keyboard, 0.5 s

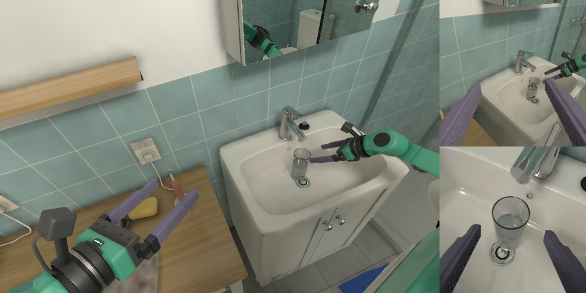R 294 628 545, -53 68 51, 70 2 71, 80. L -125 300 203, 45 27 85, 89 -18 -42, 80. Camera 758, -9 70 70, 99 13 0

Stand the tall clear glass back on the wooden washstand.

R> a11 f40 w7 i3 q4 j2
